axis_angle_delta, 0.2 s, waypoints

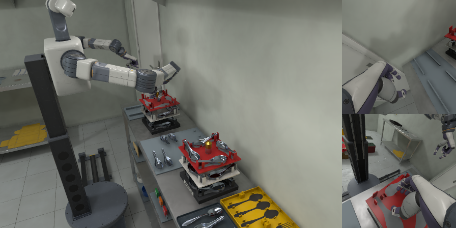R 493 -116 225, -22 -10 -97, -42 91 0, 46, tips 15 17 124, 21 77 125, 4 77 125, -13 78 121, -25 83 109. L 489 301 293, 0 1 -100, -100 0 0, 19, tips 15 -23 124, 15 -70 126, 6 -43 73, -10 -40 66, -21 -39 59. Base. Camera 8 -1467 847, 35 81 -46, 90 -42 -5

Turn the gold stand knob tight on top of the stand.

right position: 3.8 1.7 0.0; rotation: -0.54 0.41 -0.73 0.3; gripper: 4.5; thumb: 0.0 0.0 0.0; index: 0.0 0.0 0.0; middle: 0.0 0.1 0.0; ring: 0.0 0.0 0.1; little: -0.2 -0.3 0.1
left position: 0.2 0.2 -0.2; rotation: -0.60 0.80 0.03 0.2; gripper: 1.8; thumb: 0.0 0.0 0.0; index: 0.0 0.0 0.0; middle: 0.0 0.0 -0.1; ring: 0.0 0.0 0.0; little: 0.0 0.0 0.0
base: 0.0 0.0 0.0
